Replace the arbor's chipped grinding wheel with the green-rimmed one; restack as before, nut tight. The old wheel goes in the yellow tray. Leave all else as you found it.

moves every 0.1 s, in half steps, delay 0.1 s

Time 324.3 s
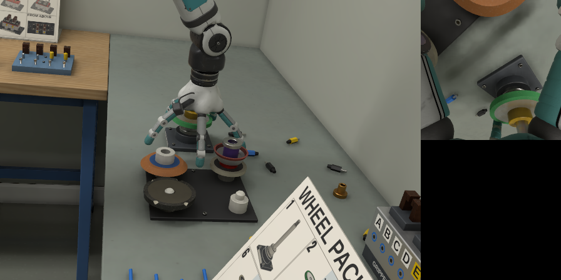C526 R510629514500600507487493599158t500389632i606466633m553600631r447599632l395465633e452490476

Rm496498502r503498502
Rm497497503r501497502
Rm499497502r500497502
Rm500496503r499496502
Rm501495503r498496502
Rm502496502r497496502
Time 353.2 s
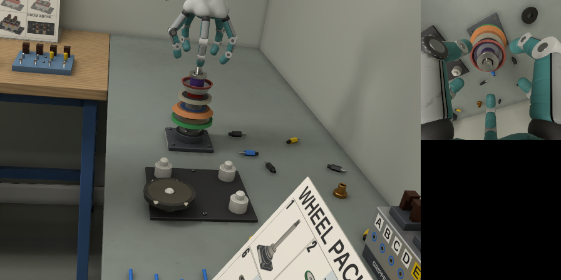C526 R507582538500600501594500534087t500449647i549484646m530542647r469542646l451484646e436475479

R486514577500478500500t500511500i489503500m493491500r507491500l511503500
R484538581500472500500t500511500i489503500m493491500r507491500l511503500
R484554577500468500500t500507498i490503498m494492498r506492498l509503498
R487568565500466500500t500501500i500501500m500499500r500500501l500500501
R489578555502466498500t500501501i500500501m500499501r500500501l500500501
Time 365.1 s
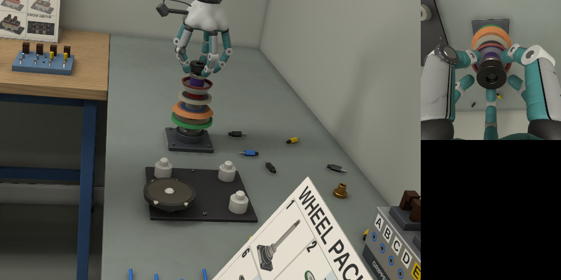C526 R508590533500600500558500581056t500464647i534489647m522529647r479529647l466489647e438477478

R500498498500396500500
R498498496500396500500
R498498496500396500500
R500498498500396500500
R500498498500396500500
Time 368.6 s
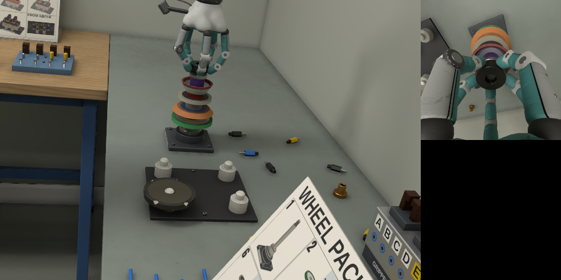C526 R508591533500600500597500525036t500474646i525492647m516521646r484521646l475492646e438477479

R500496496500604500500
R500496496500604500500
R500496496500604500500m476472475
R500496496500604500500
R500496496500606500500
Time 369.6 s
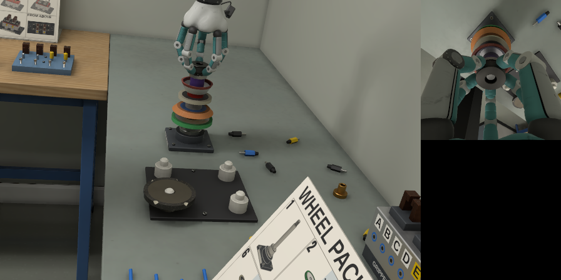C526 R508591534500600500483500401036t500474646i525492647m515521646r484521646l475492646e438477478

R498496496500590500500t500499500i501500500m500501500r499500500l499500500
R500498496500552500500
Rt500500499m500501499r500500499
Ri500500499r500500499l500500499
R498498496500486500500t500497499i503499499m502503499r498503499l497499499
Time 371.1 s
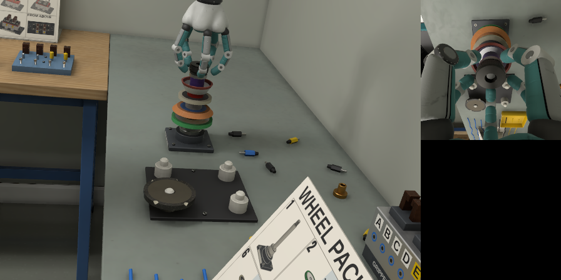C526 R508591533500600500582500443056t500464647i534489647m521529647r478530647l466489647e438477479

R500498496500396500500
R500498496500396500500
R500498498502396500500
R498498498502396500500
R498498496500396500500
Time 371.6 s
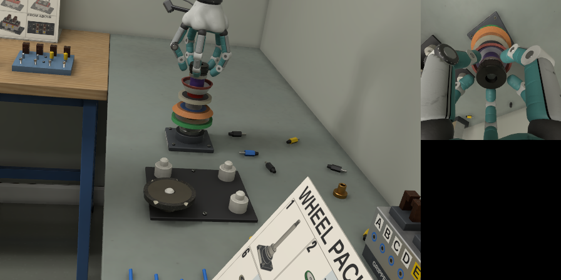C526 R508591533499600501593500538056t500464647i534489647m521529647r479530647l466489647e438477478

R498498496500396498500
R500498498500396498500
R500496498500396500500
R500498498500396500500
R498498496500396500500
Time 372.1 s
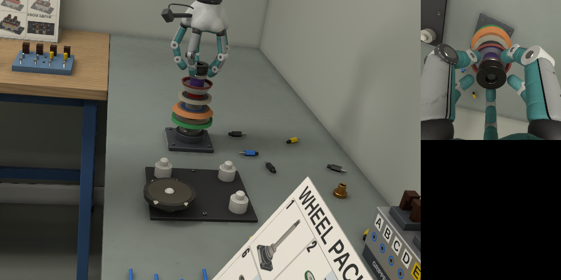C526 R508591533500600500519500598056t500464647i534489647m521529647r479530647l466489647e438477479

R498498496500396500500
R500498498500396500500
R500498498500396500500
R498498498500396500500
R498498498502396500500
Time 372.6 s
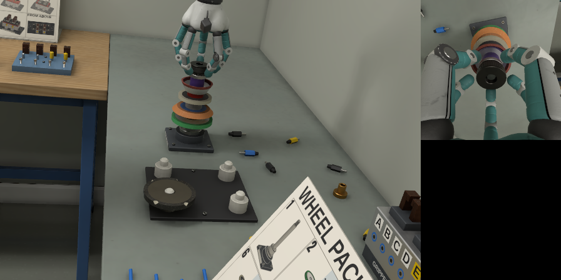C526 R508591533500600500435500576056t500464647i534489647m521529647r479530647l466489647e438477479

R498498496502396500500
R500498496500396498500t500502500i498501500m499498500r501498500l502501500
R500498496500396498500t500505500i494502500m497496500r503496500l505502500
R498498498500398500500t500508500i491503500m495493500r505493500l508503500
R498498498500432500500t500510500i490503500m494491500r506492500l510503500
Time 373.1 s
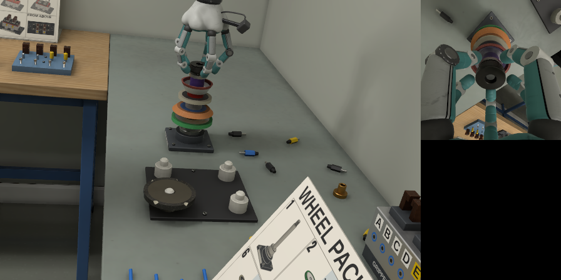C526 R508591533500600500401500487052t500466647i532489647m520527647r480528647l468489647e438477479

R500498498502474500500t500511500i494502500m493491500r507491500l511504500
Rt500500499i498500499m498498499r502498499l501501499
R498498496500500500500t500509495i485504493m492488493r508489493l513505493
Rt500520488i471508482m484476482r517477482l528509482
R500498498500504500500t500529482i461512472m478468473r523469473l538513472
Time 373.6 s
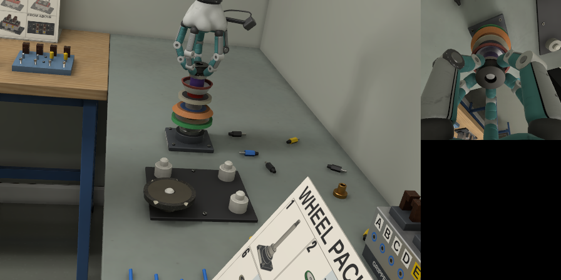C526 R508591533500600500410500457038t500473647i526492647m515521647r484522647l474491647e438477479

R500496496500536500500
R500496496500578500500i463511473m478470474r521469475
R500496496500600500500t500527484
R500496496500604500500
R500496496500604500500
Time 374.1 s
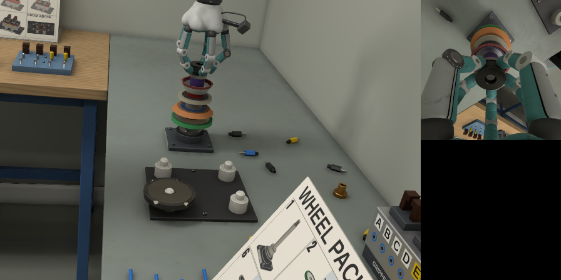C526 R508591533500600500400500505036t500474646i525493646m515521646r485522646l475492646e438477479

R500496496500604500500
R500496496500604500500
R500496496500604500500
R500496496500604500500i463509474m478469474l536513474
R500496496500604500500
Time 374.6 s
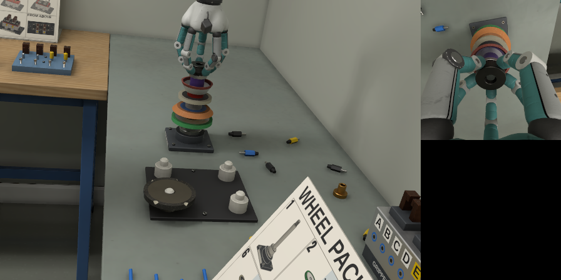C526 R508591533500600500458500591036t500474646i525493646m515521646r485522646l475492646e438477479

R500496496500604500500
R500496496500606500500
R500496496500606500500
R500496496500604500500
R500496496500604500500
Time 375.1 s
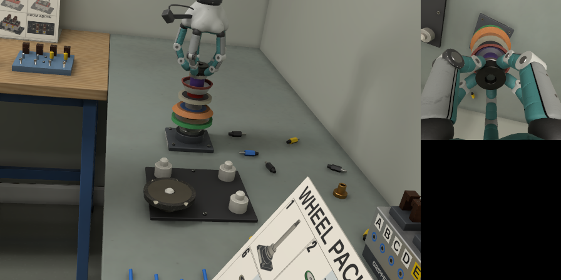C526 R508591534500600500554500584036t500474646i525493646m515521646r485522646l475492646e438477479

R500496496500604500500r519468475
R500496496500604500500
R500496496500604500500
R498496496500604500500
R498496496500604500500
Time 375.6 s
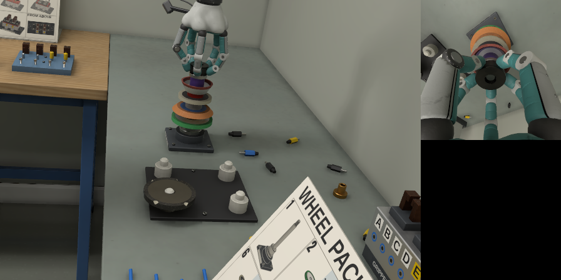C526 R508591534500600500600500501036t500474646i525493646m515521646r485522646l475492646e438477479

R498496496500604500500
R498496496500604500500
R498496496500604502500
R498496496500606502500
R498496496500606500500
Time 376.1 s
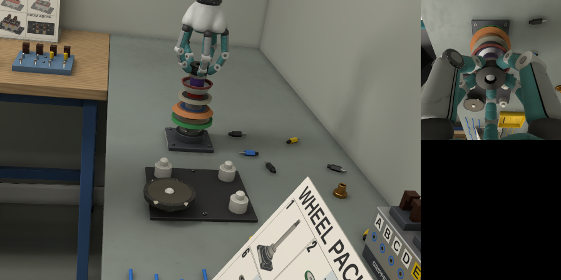C526 R508591533500600500555500417036t500474646i525493646m515521646r485522646l475492646e438477479

R498496496500604500500
R498496496500604500500i462508474
R498496496500604500500t500514493i479505489m488483489r511482490l520507489
R498496496500604500500t500501500i500501500m500499500r501500500l501500500
R498496496500584500500t500499500i501500500m500501500r500501500l499500500
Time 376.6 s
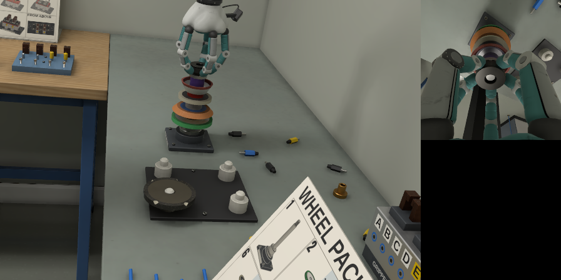C526 R508591533500600500470500405036t500473646i525492646m515521646r485522646l475491646e438477479

R500496498500542500500
R500498498500512500500t500500499m500500499r500500499l500500499
Rt500500499i500500499m500500499r499500499
R498496496502480500500t500496499i504499499m502504499r497503499l496498499
R498496496502438500500t500492500i509497500m505508500r494506500l492497500
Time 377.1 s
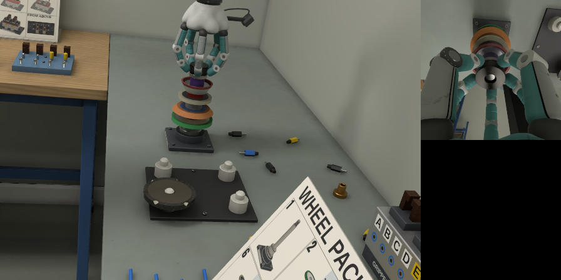C526 R508591533500600500437500422042t500471646i527492647m517523646r484524646l472491646e438477479

R500498498500406500500i508497500r495505500l493498500
R500498498500396500500t500497501i504498501m503504501r497503501l496499501
R500498498500396500500i501499500m501501500l499500500
R498498496500396498500
R498498496502396500500i499500500
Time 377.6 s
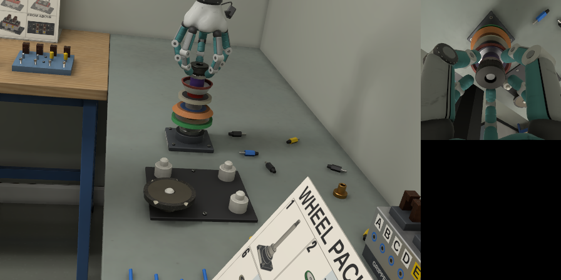C526 R508591533500600500521500402057t500464647i535489647m521529647r478530647l465488647e438477479

R498498498500396500500
R500498498500396500500
R500498498500396500500
R500498496500396500500
R498498496500396500500
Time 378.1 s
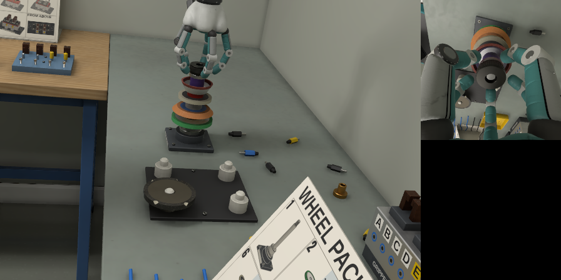C526 R508591533500600500593500464057t500464647i534489647m521529646r478530647l466489646e438477479

R498498496502396500500
R500498498502396500500
R500498498500396500500
R500498498500396500500
R498498496500396500500
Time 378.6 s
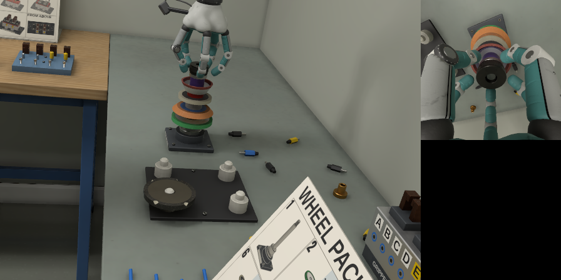C526 R508591533500600500581500559057t500464647i534489647m521529646r478530647l466489646e438477479

R498498496500396498500
R500498498500396498500
R500498498500396500500
R498498498500396500500
R498498496500398500500
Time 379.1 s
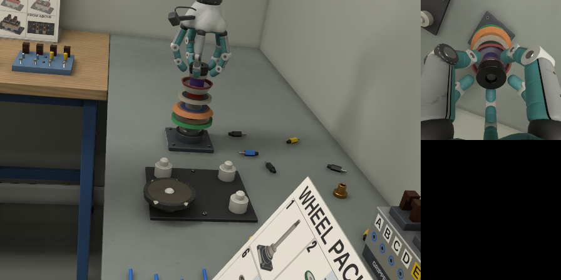C526 R508591533500600500505500600057t500464647i534489647m521529646r478530647l466489646e438477479

R498498496500396500500
R500498498500396500500
R500498498500396500500
R500498496500396500500
R498498496502396500500
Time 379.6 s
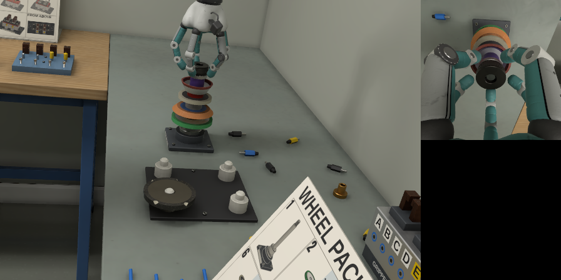C526 R508591533500600500413500550057t500464647i534489647m521529646r478530647l466489646e438477479

R498498498502396500500t500502500i498501500m499499500r502498500l501501500
R500496498500396498500t500506500i494502500m497496500r504495500l505502500
R500498498500404498500t500509500i491503500m495493500r505493500l508503500
R498498496500440500500t500510500i490504500m494491500r506491500l510503500
Rt500510500m493491500r507491500l511503500
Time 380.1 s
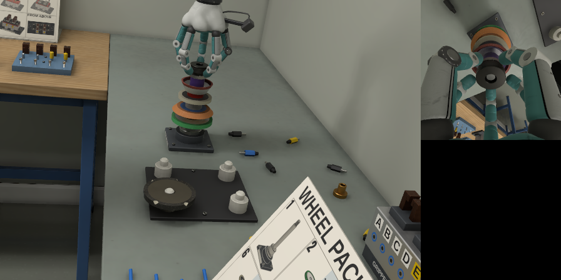C526 R508591533500600500406500466047t500470647i529490647m519526647r481526647l469490647e438477479

Rt500500499i499500499m497496500r501499499l501500500
Rt500507496i490503495m495493496r506492495l508503496
R500500496500508500500t500519490i475508486m487481487r515479486l523508487
R500498498502544500500t500528484i464512476m480472477r522470476l535512476
R500498498502582500500t500530482i462512473m478470474r523468473l537512473
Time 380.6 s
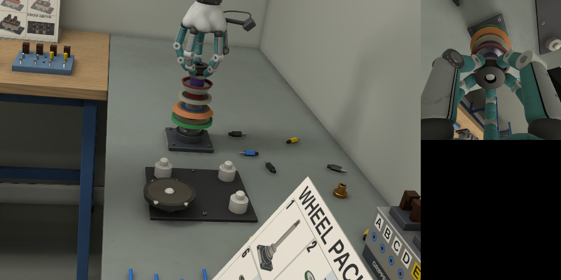C526 R508591533500600500407500464037t500474647i525492647m515521646r484522647l474492647e438477479

R498496498500600500500
R498496498500604500500t500528483r522467473
R500496498500604500500l536512474
R500496496500604500500
R500496496500606500500
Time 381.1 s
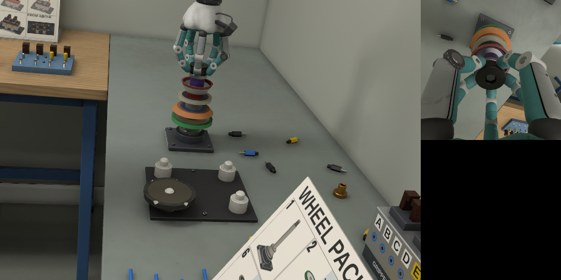C526 R508591533500600500416500555036t500474646i525493646m515521646r485522646l475492646e438477479

R500496496500606500500
R500496496500604500500
R500496496500604500500
R500496496500604500500
R500496496500604500500
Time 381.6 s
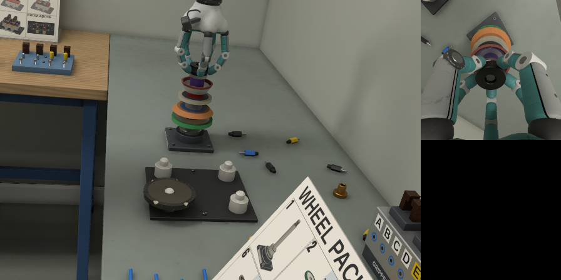C526 R508591533500600500501500600036t500474646i525493646m515521646r485522646l475492646e438477479

R500496496500604500500i462510473r521467473
R500496496500604500500
R500496496500604500500
R500496496500604500500
R500496496500604500500
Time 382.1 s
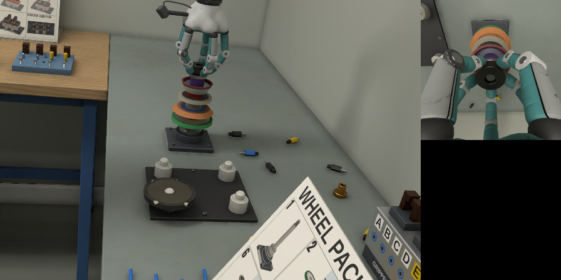C526 R508592534500600500584500554036t500474646i525493646m515520646r485522646l475492646e438477479

R500496494500604500500m477471474r520466474
R500496494500604500500
R498496494500604500500
R498496494500604500500
R498496496500604500500
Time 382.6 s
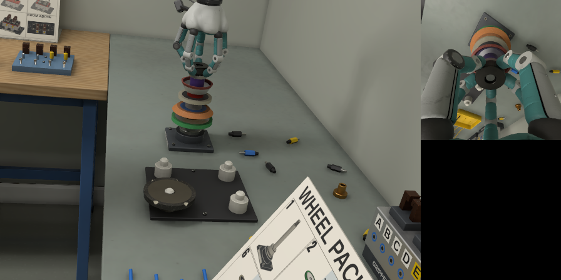C526 R508592534500600500595500468036t500474646i525493646m515520646r485521646l475492646e438477479

R498496496500604500500
R498496496500604500500i462509474
R498496496500604500500
R498496496500604502500
R498496496500604500500t500526485i465508477m480473477r519470477l533511477
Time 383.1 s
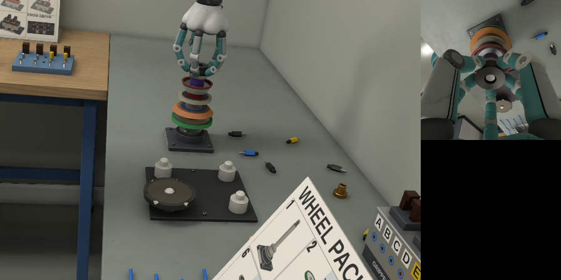C526 R508592533500600500516500401036t500474646i525493646m515520646r485521646l475491646e438477479

R498496496500606500500t500512495i483504492m490486492r509485492l516506492
R498496496500604500500t500499500i500500501m500500501r501500500l501500500
R498496496500576500500i501500500m500501500r499500500l499500500
R498498498500534500500r499500500
Rt500500499m500500499r500500499l500500499
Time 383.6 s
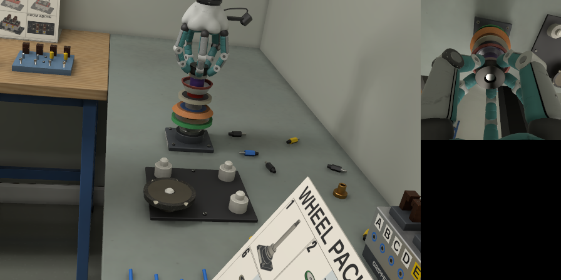C526 R508591533500600500437500422040t500471647i527492648m516522647r484523647l472491647e438477479

Rt500499499i501500499m500501499r499501499l499500499
R500498496500472500500t500495499i505498499m503505499r496504499l495498499
R500498496500430500500t500492500i509497499m505508500r494507500l492498500
R498498498502404500500t500494500m504506500r496505500l494498500
R498498498502396500500i503499500l498499500
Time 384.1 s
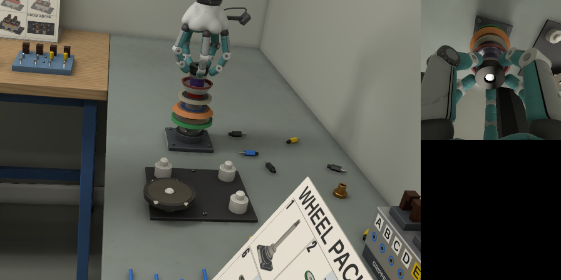C526 R508592533500600500467500406053t500465646i533490646m520527646r479528646l467489646e438477479

R500496496500396500500
R500498496500396500500
R500498498500396500500
R500498498500396500500
R498498498502396500500
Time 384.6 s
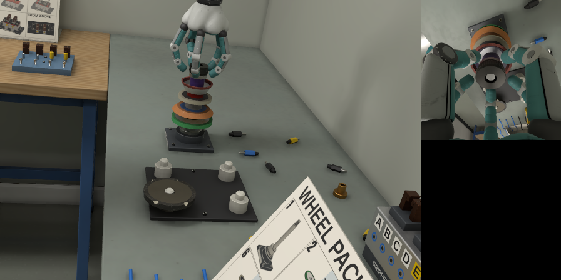C526 R508591533500600500553500415057t500464646i534489646m521529646r479529646l466488646e438477479

R498498496502396500500
R500498496500396500500
R500498496500396500500
R498498498500396500500
R498498498500396498500
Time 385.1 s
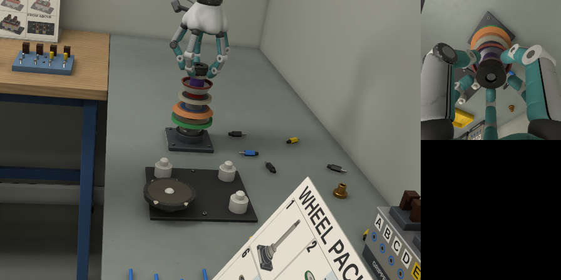C526 R508591533499600500600501508057t500464646i534489646m521529646r479529646l466488646e438477479

R500498498500396500500
R500498496500396500500
R500498496502396500500
R498496498502396500500
R498498498500396500500
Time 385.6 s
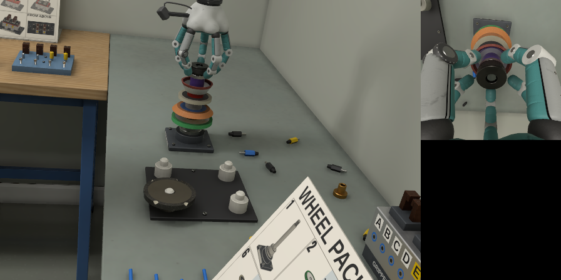C526 R508591533500600501548500588057t500464646i534489646m521529646r479529646l466488646e438477479

R498498498500396500500
R500498498500396500500
R500498496500396498500
R498498496500396498500
R498498498500396500500
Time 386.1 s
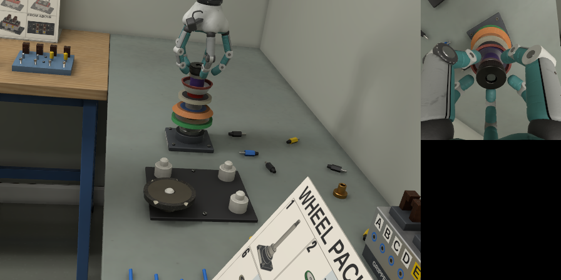C526 R508592533500600500461500592057t500464646i534489646m521529646r479529646l466488646e438477479

R500498498500396500500
R500498496502396500500
R498498496502396500500
R498498496500396500500t500502500i498500500m499499500r501498500l501501500
R500498498500396498500t500505500i495501500m497496500r503496500l505502500
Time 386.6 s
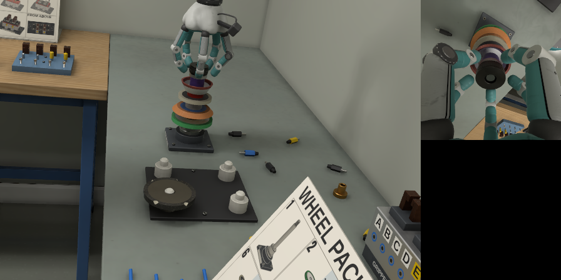C526 R508592533500600500400500508057t500464646i534489646m521529646r479529646l466488646e438477479

R500498498500410498500t500508500i492502500m495493500r505493500l508503500
R498498498500450500500t500510500i490503500m494491500r507491500l510503500
Rt500511500i489504500m494491500r507491500l510504500
R500498496500498500500t500502499i496502498m498497498r503496498l504502498
Rt500512493i481506489m489485489r511484489l518506489
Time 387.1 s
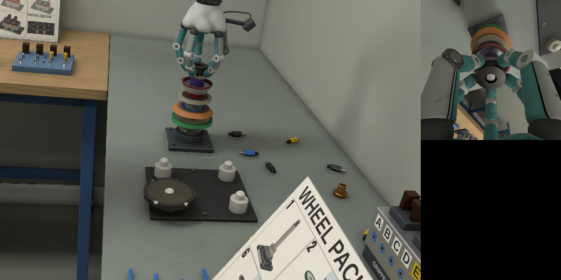C526 R508591533500600500410500457039t500473648i526492648m516522647r484523648l473491648e438477479

Rt500522486i469510478m482474479r519473478l531510478
Rt500525484i466511475m480471476r521471475l534512475
Rt500524485i467511476m481472478l533512477
R498494496
R498492496t500523486
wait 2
